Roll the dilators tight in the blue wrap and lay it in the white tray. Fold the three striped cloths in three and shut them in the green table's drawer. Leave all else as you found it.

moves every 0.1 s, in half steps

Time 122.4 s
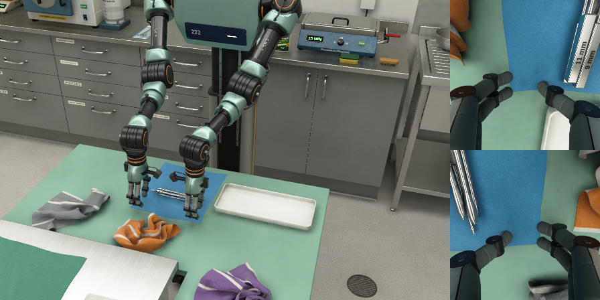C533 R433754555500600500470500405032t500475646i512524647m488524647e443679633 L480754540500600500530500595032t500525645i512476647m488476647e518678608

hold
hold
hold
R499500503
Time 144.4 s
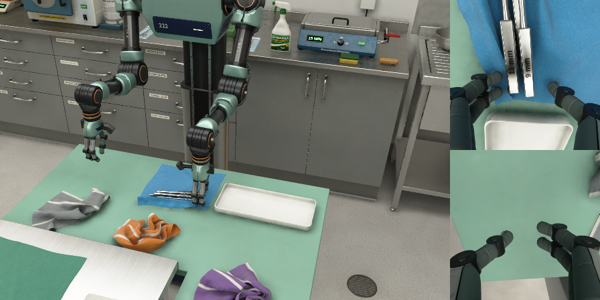C533 R389741600500600499470499405031t500476645i512524647m488524646e412697676 L484757563502600505521495598064t500542646i512461646m488460646e509694636

L499500496t500523500i500462497m500463497
L499502496t500518500i500466495m500466495
L498500494t500511500i500473493m500474493
L501498496t500508500i500499501m500491498
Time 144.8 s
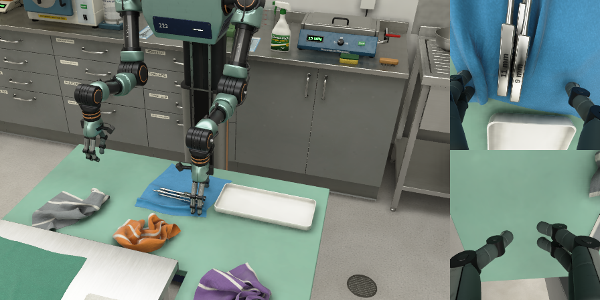C533 R389741600500600499470499405031t500476645i512524647m488524646e412697676 L484758562502600505521495598123t500564646i512424644m488424644e508693635

L499498498t500506500i500510504m500508503
L499498498t500502500i500514505m500514505
L499498496
L499502496i500506501m500506502
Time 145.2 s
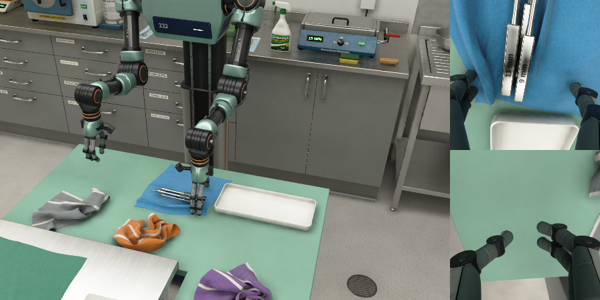C533 R389741600500600499470499405031t500476645i512524647m488524646e412697676 L484757561502600505521495598123t500569646i512429646m488429646e508693634

L499502496i500505501m500503501
L499502498
L499500498
L501500497m500501500
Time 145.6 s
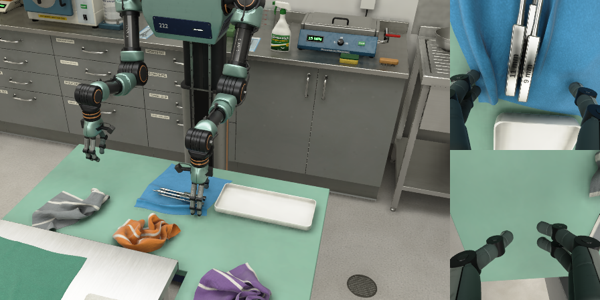C533 R389741600500600499470499405031t500476645i512524647m488524646e412697676 L483757560502600504521496598120t500569646i512433647m488432647e508692633

L501502496m500501500
L499502498m500501500
L499500498
L499500498i500499500
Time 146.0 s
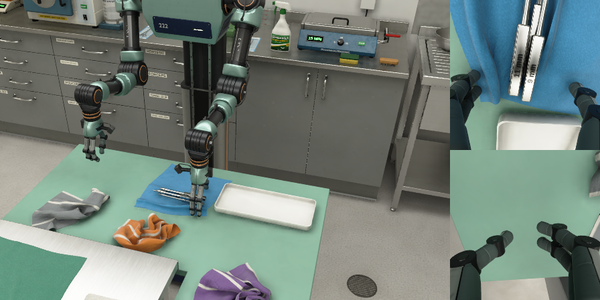C533 R389741600500600499470499405031t500476645i512524647m488524646e412697676 L483757559502600504521496598119t500569646i512434647m488433647e508692632

L499500496
L499500496
L499500498
L499500498m500499500
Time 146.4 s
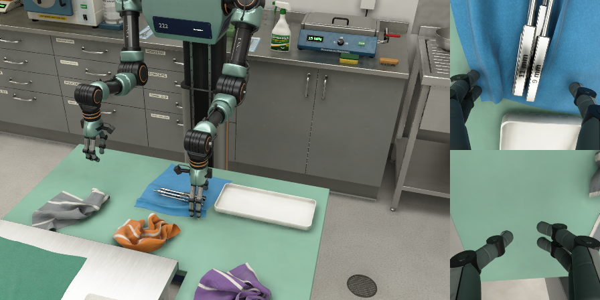C533 R389741600500600499470499405031t500476645i512524647m488524646e412697676 L483757557502600504521495598119t500569646i512433647m488433647e507691630

L499500498i500499500
L499500498
hold
L500500500
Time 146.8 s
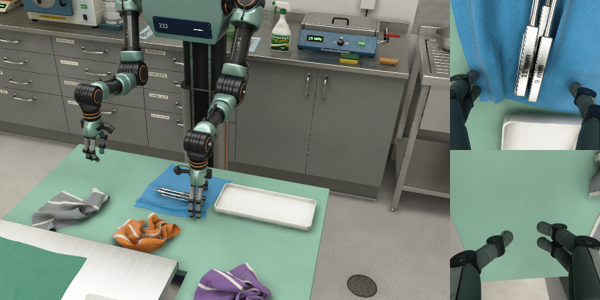C533 R389741600500600499470499405031t500476645i512524647m488524646e412697676 L483757557502600504521495598120t500569646i512432647m488432647e507690629

hold
hold
L498496501t500495499i500505500m500505500
L496494501t500488500i500512500m500512500
L492492501500502500500i500512500m500512500
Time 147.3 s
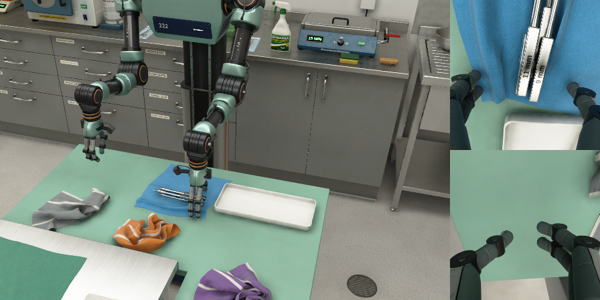C533 R389741600500600499470499405031t500476645i512524647m488524646e412697676 L482757556502600505521495598110t500564646i512437647m488437647e507690629

L490492501500504500500t500491500i500511500m500512500
L488494502498508501500i500505500m500505500
L489496504498510501500t500496500i500505500m500505500
L491498503496512501500t500495500i500505500m500504500
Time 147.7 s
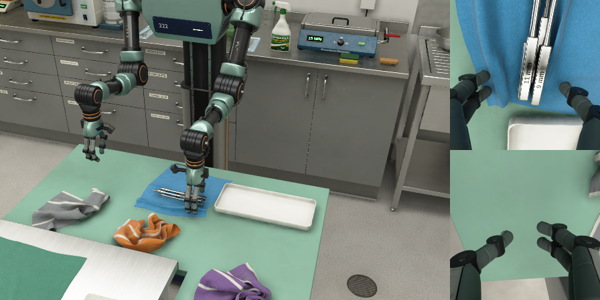C533 R389741600500600499470499405031t500476645i512524647m488524646e412697676 L480756556502600504526496597091t500555646i512447647m488447647e505690629

L491498503496512501500t500502500i500503500
L491500503498512501500t500492500i500510500m500511500
L492498503499512503500t500498500i500501500m500501500
L494498502499510503500t500496500i500504500m500503500
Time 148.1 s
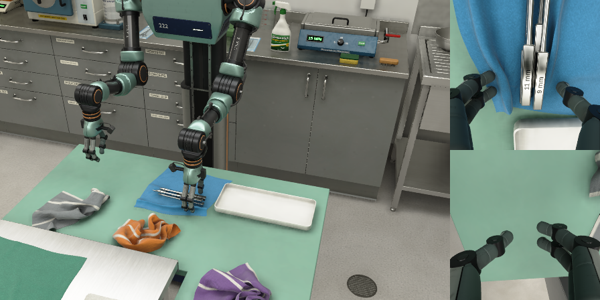C533 R389741600500600499470499405031t500476645i512524647m488524646e412697676 L478756557501600502534498594079t500550646i512454647m488455647e504690630

L497498503498508501500t500500499i500497500m500496500
L499498503498506501500
L501498502498504501500
Lm500499500
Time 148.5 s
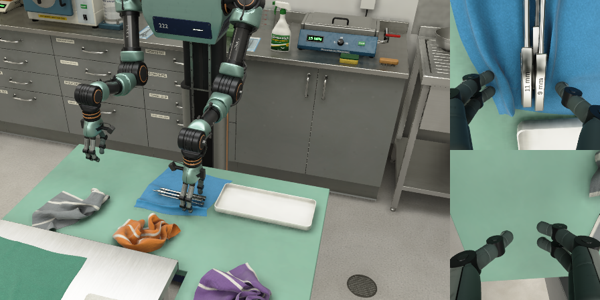C533 R389741600500600499470499405031t500476645i512524647m488524646e412697676 L477756557500600501539499592081t500550645i512452647m488451647e504690631

hold
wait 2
L499500504
L500500506498500501500
L500500506496498501500
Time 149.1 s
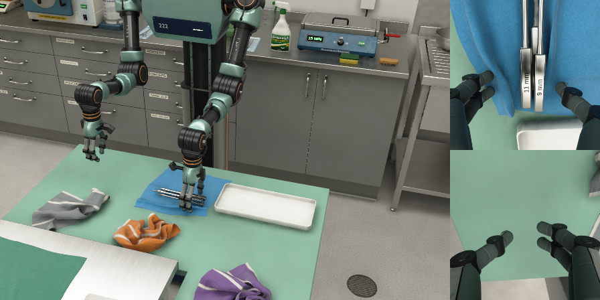C533 R389741600500600499470499405031t500476645i512524647m488524646e412697676 L477757557500600500539500592082t500550645i512451647m488451647e504691632

L500502506
L498502507498498501500
hold
L499500504
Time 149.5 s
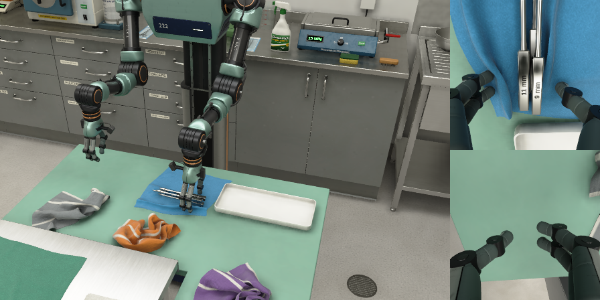C533 R389741600500600499470499405031t500476645i512524647m488524646e412697676 L477757558499600499538501593082t500550645i512451647m488451647e504692633

L501500504498500501500
L501498504
hold
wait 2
L501500502
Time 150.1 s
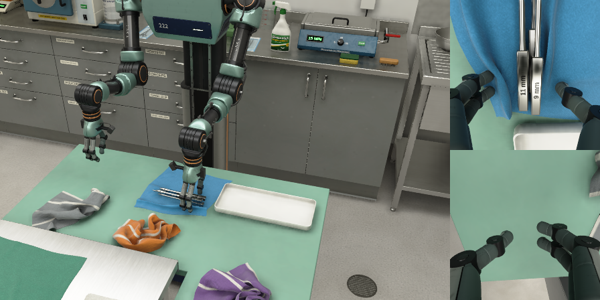C533 R389741600500600499470499405031t500476645i512524647m488524646e412697676 L477757558499600498538502593082t500550645i512451647m488451647e504692634

L501502502
L501504502
L501504502
L501504502t500500501
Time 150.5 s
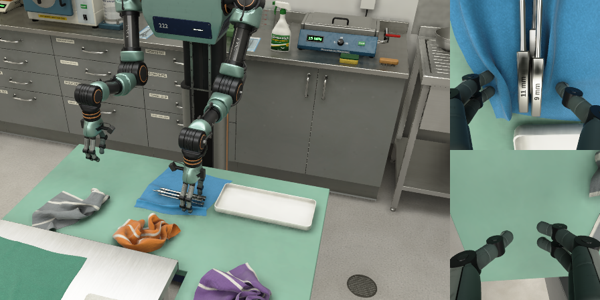C533 R389741600500600499470499405031t500476645i512524647m488524646e412697676 L477758558499600498538502593082t500550645i512451647m488451647e504692634

hold
hold
Lt500509500i500492500m500492500
Lt500520499i500483500m500483500
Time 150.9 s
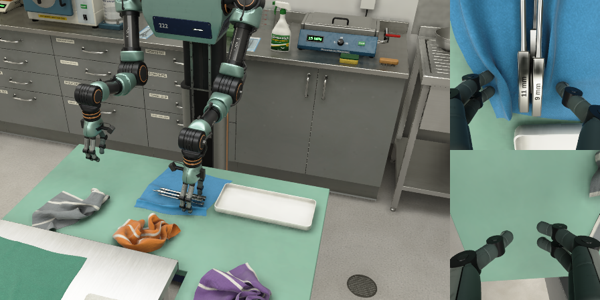C533 R389741600500600499470499405031t500476645i512524647m488524646e412697676 L477758558499600499538502593084t500551646i512450647m488450647e504692633

L501502504t500525498i500482500m500478499
Lt500519498i500486499m500479498
Li500492499m500491499
L501502504t500505499m500499500
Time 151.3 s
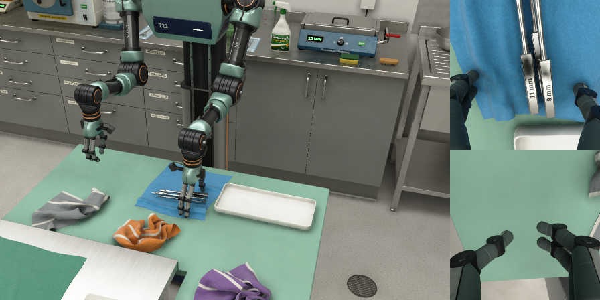C533 R389741600500600499470499405031t500476645i512524647m488524646e412697676 L477758558499600499538502593126t500575644i512431647m488426646e504692634

Lt500501500
Lt500499501i500499500
L501502504t500497501
hold
Lt500496501
Lt500496502
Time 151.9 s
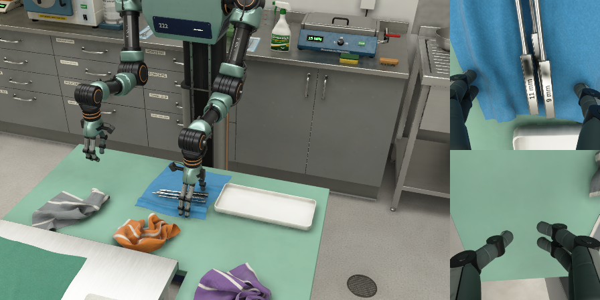C533 R389741600500600499470499405031t500476645i512524647m488524646e412697676 L477758558500600499538501593126t500575645i512429646m488428646e504692634

Lt500496502
Lt500495502
Lt500495502
Lt500495502
Lt500494502
hold
Lt500494502
L500502500
Lt500494502
L500500500
hold
L500502500t500495502
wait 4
L501498502498500501500t500491500i500509500m500509500
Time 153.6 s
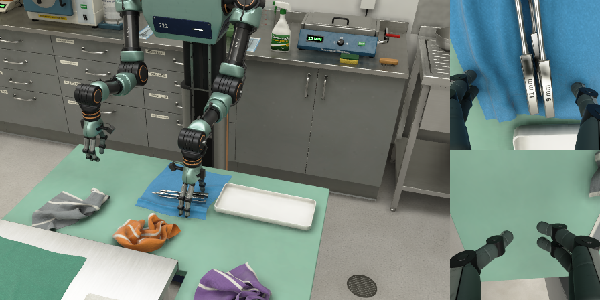C533 R389741600500600499470499405031t500476645i512524647m488524646e412697676 L477758558500600499538501593126t500571646i512429646m488429646e504692633

Lt500488500i500513500m500513500
L500498500i500512500m500512500
L498494501t500492500i500512500m500512500
L499492503t500493500i500512500m500512500
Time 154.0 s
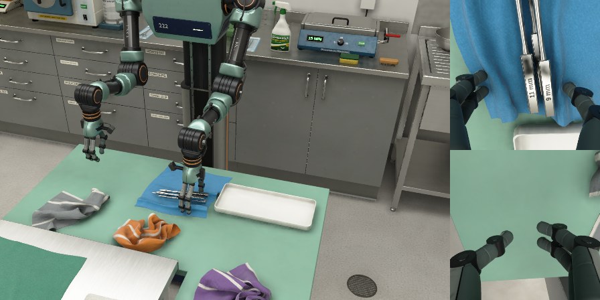C533 R389741600500600499470499405031t500476645i512524647m488524646e412697676 L477758558500600499538501593098t500559646i512445647m488445646e504692633

L499494503498498501500t500494500i500512500m500512500
L499496504498496501500t500494500i500512500m500512500
L498496505498496501500t500493500i500512500m500512500
L498498505500496500500t500492500i500512500m500512500
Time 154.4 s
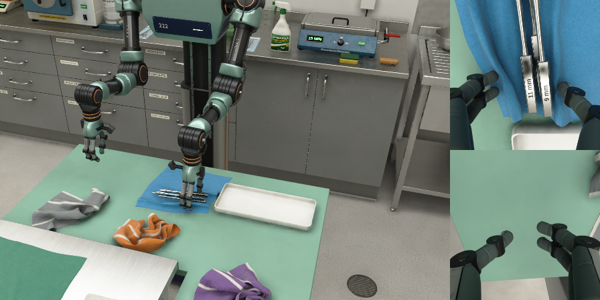C533 R389741600500600499470499405031t500476645i512524647m488524646e412697676 L476757559499600498535502593076t500552646i512459647m488459646e504692635

L497498503500494500500t500491500i500512500m500512500
L497498503500494500500t500490500i500505500m500505500
L498498505500496500500t500490500i500505500m500505500
L498498507500496500500t500491500i500503500m500504500
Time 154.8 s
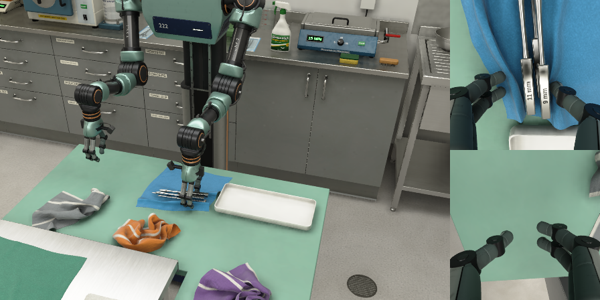C533 R389741600500600499470499405031t500476645i512524647m488524646e412697676 L476757559500600498532502595056t500540646i512467647m488467647e504692635

L498498505500494500500t500493500i500501500m500501500
L499498504500494500500t500490498i500509498m500509498
L499498504500496500500t500480495i500518496m500517496
L498498507500496500500t500475492i500523494m500522494
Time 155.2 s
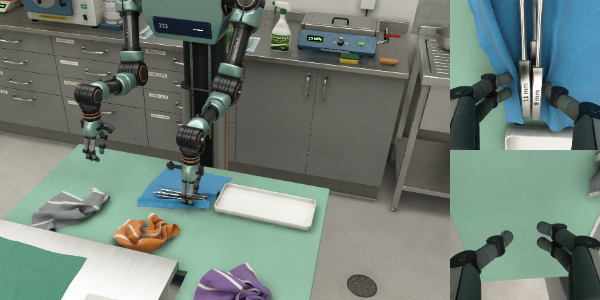C533 R389741600500600499470499405031t500476645i512524647m488524646e412697676 L475757560500600499529501596030t500526643i512479644m488479644e503692635

L498498505500496500500t500482495i500516497m500516497
L498498505500494500500t500493499i500509499m500508499
L498498507t500496500i500505500m500505500
L499498509500496500500t500498500i500504500m500503500
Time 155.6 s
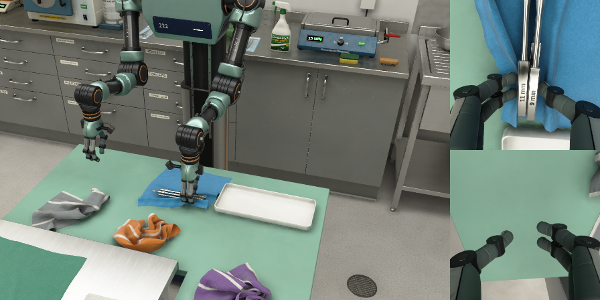C533 R389741600500600499470499405031t500476645i512524647m488524646e412697676 L475757561500600498525502597024t500524644i512483645m488483645e503693636

L499498509500494500500t500499501i500502501m500502501
Lt500500501m500501501
L500500506500496500500t500501501i500501500
L500500506i500502500
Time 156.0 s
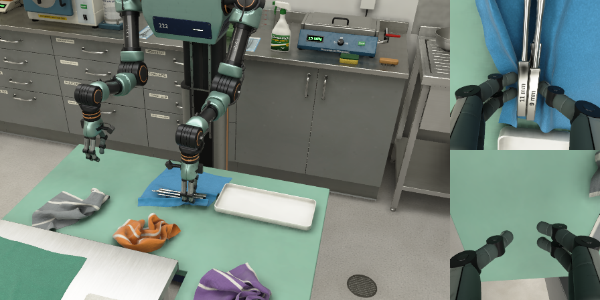C533 R389741600500600499470499405031t500476645i512524647m488524646e412697676 L475757562500600498522502598026t500525645i512482646m488482646e503693637

L498500507500496500500
Li500501500
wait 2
Lt500501500m500500501
Li500498500m500498500
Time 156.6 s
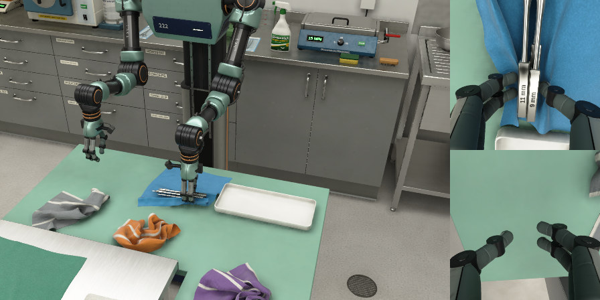C533 R389741600500600499470499405031t500476645i512524647m488524646e412697676 L474757562500600498520502598026t500525645i512483646m488483646e502693638

Li500494500m500494500
Lt500501500i500492500m500492500
Li500493500
hold
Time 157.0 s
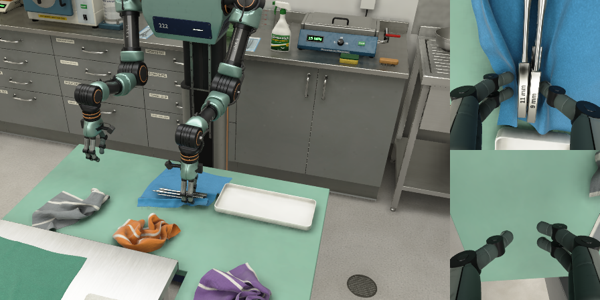C533 R389741600500600499470499405031t500476645i512524647m488524646e412697676 L474757562500600499521501598034t500527645i512476646m488476646e502693638

Lm500498500
Lt500500501
hold
hold
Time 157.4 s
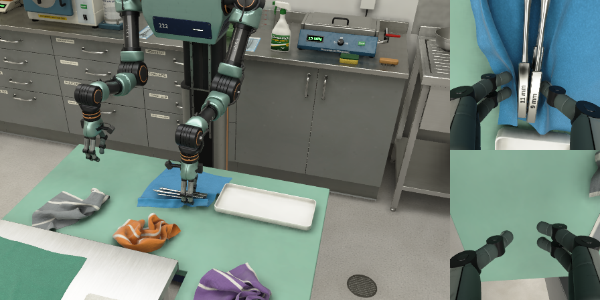C533 R389741600500600499470499405031t500476645i512524647m488524646e412697676 L474757562500600499521502598036t500527646i512474646m488474646e502693638

hold
hold
hold
L501500502
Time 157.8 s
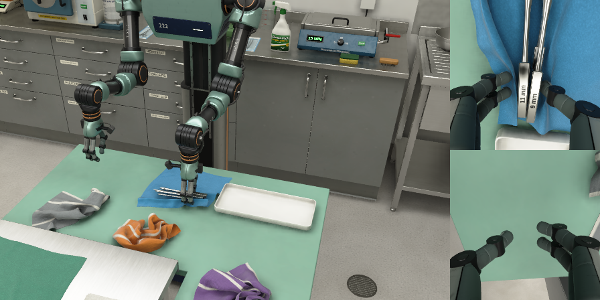C533 R389741600500600499470499405031t500476645i512524647m488524646e412697676 L474757562500600498521502598036t500527646i512474646m488474646e502693638

L501502502t500500499
L501504502
L501504502
Lt500499500
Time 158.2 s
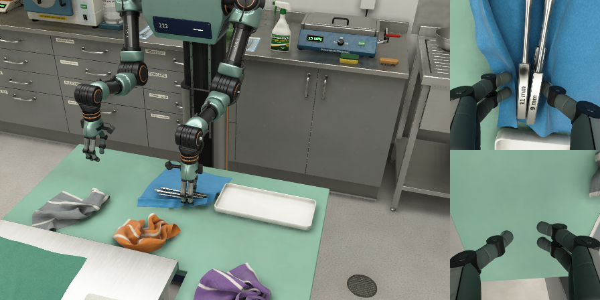C533 R389741600500600499470499405031t500476645i512524647m488524646e412697676 L474758562500600498521502598036t500528645i512475646m488474646e502693638

hold
hold
Lt500505500i500493500m500494500
L500504500500502500500t500516500i500483500m500483500
L499502498t500527499i500471499m500472499
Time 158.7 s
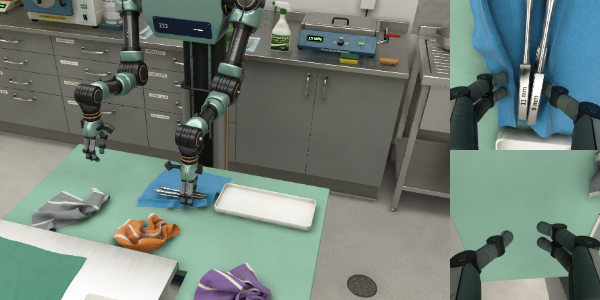C533 R389741600500600499470499405031t500476645i512524647m488524646e412697676 L474758562500600498521502598051t500534645i512466646m488465647e502693637

L500502500502504499500t500538497i500462497m500470499
L500502500t500536495i500473498m500476499
L500502500500504500500t500530494i500489500m500485499
L499500498t500506500i500501502m500491500
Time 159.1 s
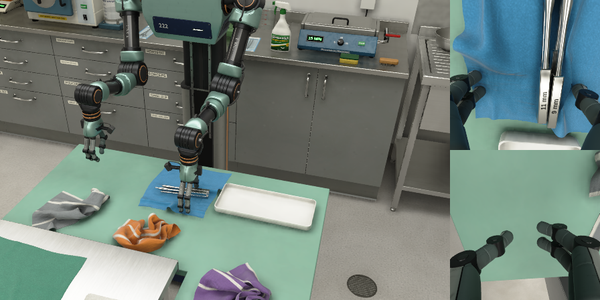C533 R389741600500600499470499405031t500476645i512524647m488524646e412697676 L474758561500600499524501597120t500574641i512437645m488438646e502693636

L499500496500504500500t500492504i500504502
L501500496500504500500t500487504i500503501m500498500
L499502498500504500500t500491503m500504501
L499502498t500494502i500502501m500503501
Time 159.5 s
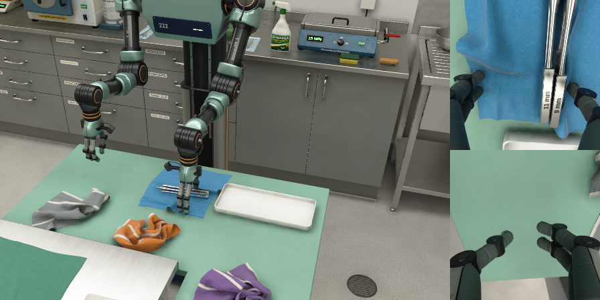C533 R389741600500600499470499405031t500476645i512524647m488524646e412697676 L474758560500600499526501597111t500565644i512440647m488436646e502692635

L499502496500504500500t500488503i500507501m500508502
L499504496t500480502i500513501m500513502
L499504498500504500500t500476501i500516501m500516502
L501504497i500512501
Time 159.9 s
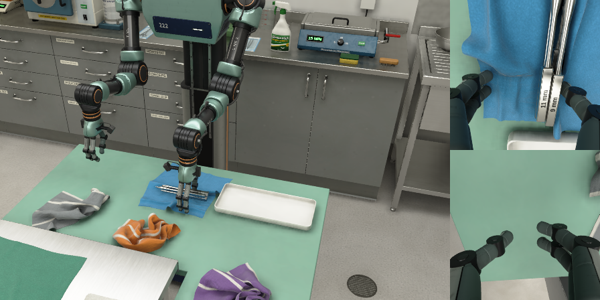C533 R389741600500600499470499405031t500476645i512524647m488524646e412697676 L473758559500600499528501596083t500549646i512452648m488448648e502691634

L501504497498504501500t500489500i500506500m500507500
L501504497t500498499i500501499m500503499
L499504498500504500500t500501500i500499499m500501499
L499502498t500500499i500500499m500501499
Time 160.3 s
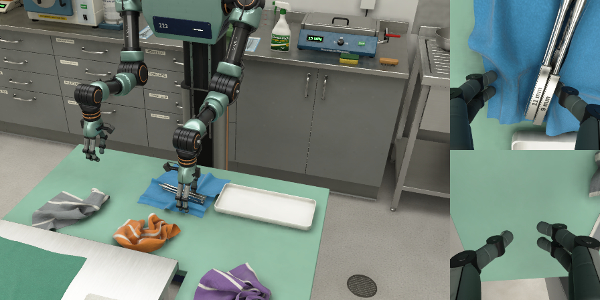C533 R389741600500600499470499405031t500476645i512524647m488524646e412697676 L473758558500600499530501595074t500545646i512456647m488452647e501691633

L499500498500504500500i500501499m500501499
L499502498
Lt500498500i500502500m500502500
hold
